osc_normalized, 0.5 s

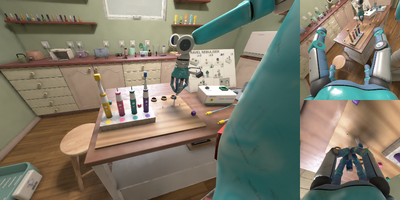R 333 -519 103, 0 0 -100, 74 67 0, 5, tips 0 -9 123, 10 0 123, 0 9 123, -8 0 123. L 398 173 420, 14 -91 -40, -86 -31 40, 126, tips 0 73 123, 73 0 123, 0 -73 123, -73 0 123. Base. Head -49 33. Camera 134 -67 349, 55 -63 -55, -75 -66 0

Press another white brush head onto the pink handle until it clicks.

[0.314, 0.350, 0.459, -0.005, -0.004, -0.304, 1.00, 0.000, 0.000, 0.000, 0.000, 0.000, 0.000, 0.000, 0.000, 0.000, 0.000, 0.000, 0.000, 0.000, 0.000, 0.000, 0.000, 0.000, 0.000, -1.00, 0.000, 0.000, 0.000, 0.000, 0.000, 0.000, 0.000, 0.000, 0.000, 0.000, 0.000, 0.000, 0.000, 0.000, 0.000, 0.000, 0.000]
